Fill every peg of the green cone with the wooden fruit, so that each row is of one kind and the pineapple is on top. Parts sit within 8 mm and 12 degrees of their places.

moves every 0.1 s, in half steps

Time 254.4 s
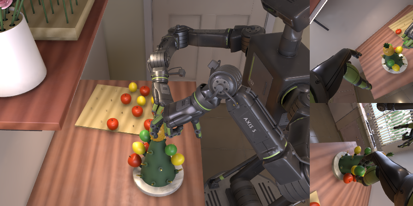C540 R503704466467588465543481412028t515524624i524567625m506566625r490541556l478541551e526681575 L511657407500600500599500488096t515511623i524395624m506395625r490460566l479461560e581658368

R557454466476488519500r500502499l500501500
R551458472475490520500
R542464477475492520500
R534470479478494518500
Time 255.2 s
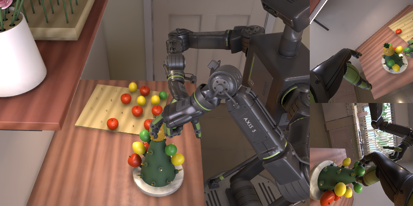C540 R513695456457571444555471421028t515524624i524567625m506566625r490543556l478542551e527685574 L511657407500600500599500488096t515511623i524395624m506395625r490460566l479461560e580658368

hold
R502498503
hold
hold
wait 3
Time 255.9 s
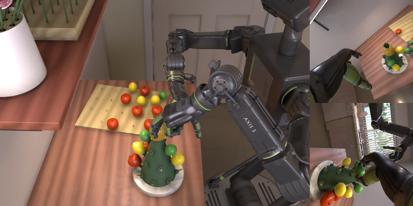C540 R513696456457571444555471421028t515524624i524567625m506566625r490543556l478542551e527685574 L511657407500600500599500488096t515511623i524395624m506395625r490460566l479461560e580658368

R501498502
R496502500500502500500
R492506498
R491508496
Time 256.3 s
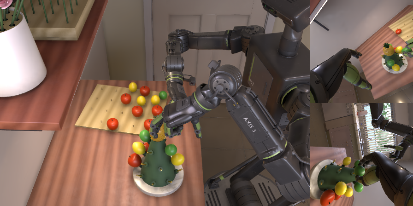C540 R511697455457571444554471421028t515524624i524567625m506566625r490543556l478542551e526686573 L511657407500600500599500488096t515511623i524395624m506395625r490460566l479461560e580658368

R494508494
R494508494
R495510491501500502500
R495510491
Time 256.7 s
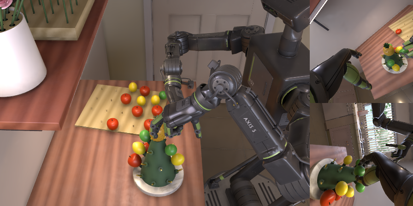C540 R510699453456571444554471421028t515524624i524567625m506566625r490543556l478542551e526687571 L511657407500600500599500488096t515511623i524395624m506395625r490460566l479461560e580658368

R493510492
R493512492
R495512491
hold
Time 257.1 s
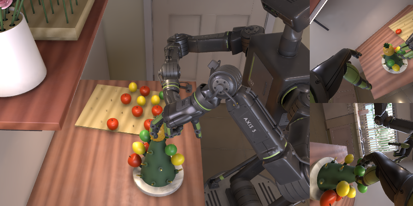C540 R508702451456571445554471421028t515524624i524567625m506566625r490543556l478542551e526688569 L511657407500600500599500488096t515511623i524395624m506395625r490460566l479461560e580658368

hold
R502498503
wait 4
R502496503t501516496i498490497m501494498
Rt500507499i499496499m500497499
R503496505t500499500i500501500m500501500
R503496505t500497500i500503500m499503500
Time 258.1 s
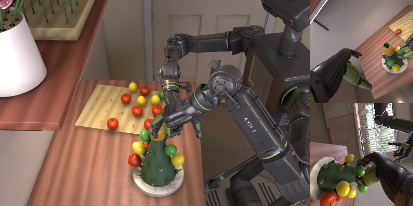C540 R508702451456571445554471421031t515522624i524569625m506567625r490543556l478542551e526688569 L511657407500600500599500488096t515511623i524395624m506395625r490460566l479461560e580658368

R505494504t500496500i500505500m500504500
R506492506t500486500i500515500m500516500r500499504l501498502
R511482514t500486500i500516500m501518500l500499502
R517474525501502497500m501514500r500498507l501498506
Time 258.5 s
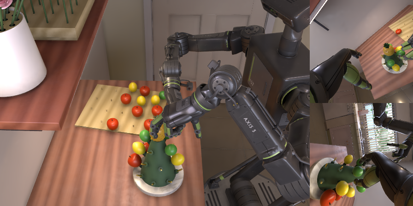C540 R509699453456571445554471421059t515510625i524584626m506584625r490542559l478541553e526688570 L511657407500600500599500488096t515511623i524395624m506395625r490460566l479461560e580658368

R516478542502506492500l500500504e508480533
R508492556504510488500i500501500m500501500r500500504l500499502e516484549
R495514566506514480500r500500502l500500502
R481530570508518474500r500500502
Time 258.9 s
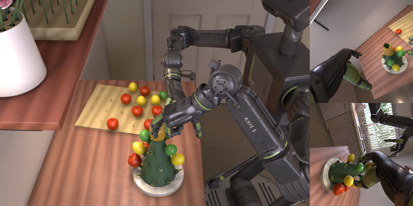C540 R510700466460578451543469415065t515507624i524586625m506586625r490541564l478540557e529685580 L511657407500600500599500488096t515511623i524395624m506395625r490460566l479461560e580658368

R470540574510520473500
R463544578511520475500r500500501l500500502
R459544583511520475500r500499501
R456542585512518477500
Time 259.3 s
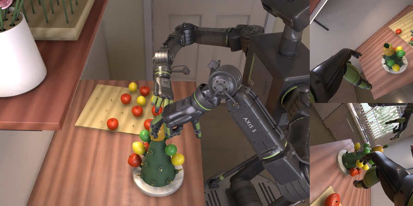C540 R501710483470588463524469408065t515507624i524586625m506586625r490540566l478540559e535687590 L511657407500600500599500488096t515511623i524395624m506395625r490460566l479461560e581658368

R452538587513516478500
R449534587512516481500l501499500e518492526
R448530588512516481500
R446526589513516483500
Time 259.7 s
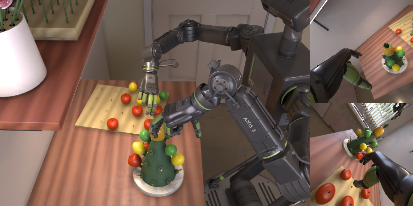C540 R490718502480595474508475403065t515507624i524586625m506586625r490540566l479539560e540686597 L511657407500600500599500488096t515511623i524395624m506395625r490460566l479461560e580658368

R443522591513516483500
R443518588514516485500
R441514589516516484500
R442510586517516485500e488480491
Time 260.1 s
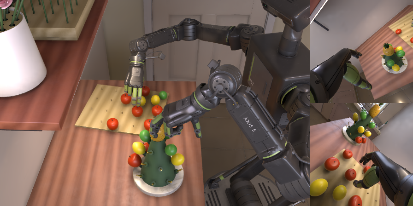C540 R477723521490599486495485401065t515507624i524586625m506586625r490540566l479539559e540685597 L511657407500600500599500488096t515511623i524395624m506395625r490460566l479461560e580658368

R447506579517516485500
R452506571516514488500
R461510559514512489500
R468514547512512493500
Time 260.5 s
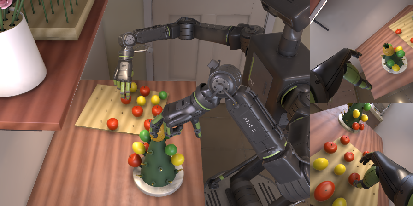C540 R467725536499600497484497401065t515507624i524586625m506586625r490540566l479539559e537682594 L511657407500600500599500488096t515511623i524395624m506395625r490460566l479461560e580658368

R482520527507508496500
R494522513
R500516504503500501500
R501506502
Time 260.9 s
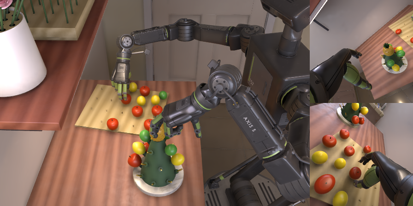C540 R465729539500600500481500402065t515507624i524586625m506586625r490540566l479539559e536683592 L511657407500600500599500488096t515511623i524395624m506395625r490460566l479461560e581658368

hold
hold
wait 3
R503498498
hold
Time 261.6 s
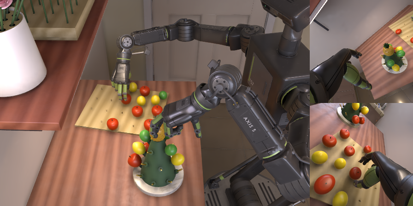C540 R465729539500600500481500402065t515507624i524586625m506586625r490540566l479539559e536683592 L511657407500600500599500488096t515511623i524395624m506395625r490460566l479461560e581658368

hold
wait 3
R500512500t500505500i500495500m500495500
R498526501
R498534501t500505500i500495500m500495500
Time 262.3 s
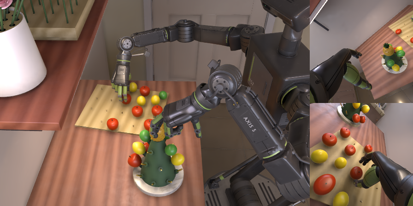C540 R465732539500600500481500402058t515510624i524583625m506583625r490540566l479539559e536684592 L511657407500600500599500488096t515511623i524395624m506395625r490460566l479461560e581658368

R498530501t500504500i500495500m500495500
R500524500t500504500i500495500m500495500
R503514501t500504500i500495500m500495500
R503506501t500499500i500495500m500495500
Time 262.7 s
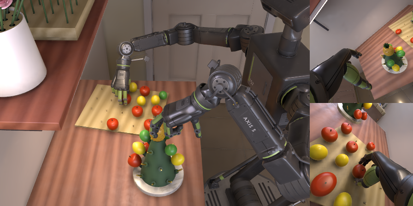C540 R465738539500600500481500402048t515514624i524577626m506577625r490540566l479539559e536687591 L511657407500600500599500488096t515511623i524395624m506395625r490460566l479461560e581658368

Ri500495500m500495500
Ri500495500m500495500
Ri500494500m500495500
Ri500494500m500495500
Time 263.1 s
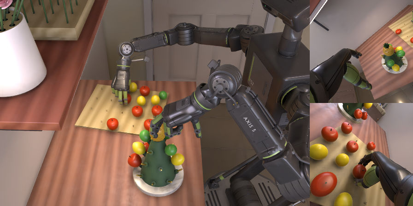C540 R465738539500600500481500402044t515512624i524572626m506571625r490540566l479539559e536687591 L511657407500600500599500488096t515511623i524395624m506395625r490460566l479461560e581658368

R503494501i500499500m500495500
R503480501t500506500i499498499m500498499
R503462501t501514498i499495498m500496498r500501498l500501498e494478501
R508448490499498503500t501521497i499491498m500494497r500500497l501500497
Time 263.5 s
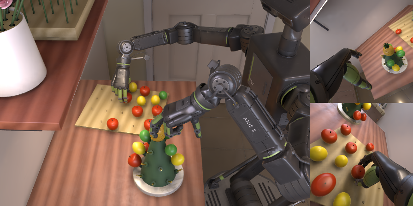C540 R465735539500600500481500402041t515513624i524570625m506568625r490540566l479539559e536685591 L511657407500600500599500488096t515511623i524395624m506395625r490460566l479461560e581658368

R517442474500494504500t501514498i499493498m500496498r500500497l501500497
R531452451502488511500t501512499i499492499r500500497l501500497
R544464429501482518500r500500497
R554478419502478522500r500500497l500500498
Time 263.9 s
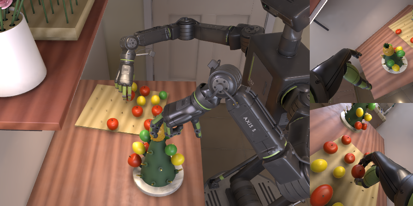C540 R470725529492600501490500401039t515515624i524570626m506568624r490540562l479539555e537682594 L511657407500600500599500488096t515511623i524395624m506395625r490460566l479461560e581658368

R559488416501478521500i499492498m500496499r500500497l500500498e501500502
R561494415501480518500e499498498
R561496415500480519500r500501497l500501498e491498489
R565498414497480518500
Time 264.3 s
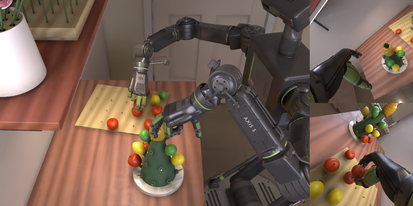C540 R482723511476597499505501400039t515514624i524570625m506568624r491540559l479540553e536681593 L511657407500600500599500488096t515511623i524395624m506395625r490460566l479461560e581658368

R566498416496480516500
R568498419497482518500r499501499l500501499
R568498419495482519500
R569498421494482518500
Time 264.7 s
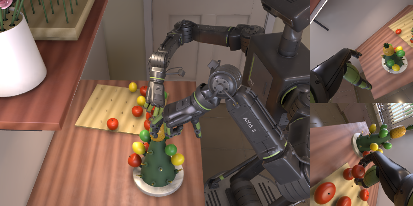C540 R496723492464593493519500402039t515514624i524570625m506568624r490541557l478541552e534683589 L511657407500600500599500488096t515511623i524395624m506395625r490460566l479461560e580658368

R572498422494480518500r500502499l500501499
R573498423494480520500
R572496429492480521500
R571496432490480522500e484518458
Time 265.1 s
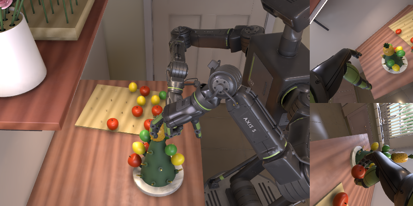C540 R511723475452586482533499406039t515514624i524570625m506568624r490543556l478542551e530687581 L511657407500600500599500488096t515511623i524395624m506395625r490460566l479461560e580658368

R567496436490480522500e485518455
R561496442490480522500
R556498445490482522500
R543502451492488519500
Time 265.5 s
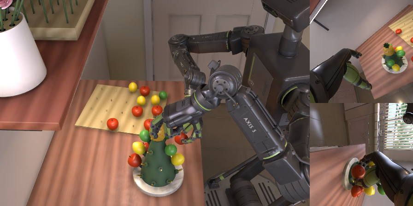C540 R524722461442575469546499411039t515514624i524570625m506568624r490543556l478542551e527692571 L511657407500600500599500488096t515511623i524395624m506395625r490460566l479461560e580658368

R533508457494492513500
R510512470497494507500
R493514485
R492510495
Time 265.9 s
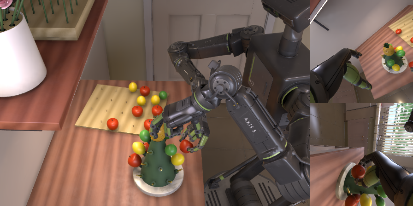C540 R526725454439571465550500413039t515514624i524570625m506568624r490543556l478542551e527696565 L511657407500600500599500488096t515511623i524395624m506395625r490460566l479461560e580658368

R497504499
hold
hold
hold
hold
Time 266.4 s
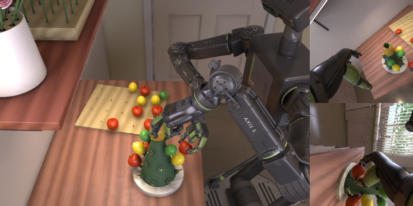C540 R526725453439571465550500413039t515514624i524570625m506568624r490543556l478542551e527696565 L511657407500600500599500488096t515511623i524395624m506395625r490460566l479461560e580658368

hold
R501498506t502513498m500497499
hold
hold
R501498502
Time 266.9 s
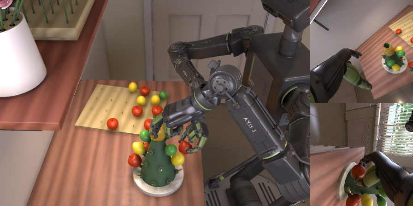C540 R526725454439571465550500413039t515515624i524570625m506568624r490543556l478542551e527696565 L511657407500600500599500488096t515511623i524395624m506395625r490460566l479461560e580658368

hold
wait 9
Rt500512498m500498500
hold
hold
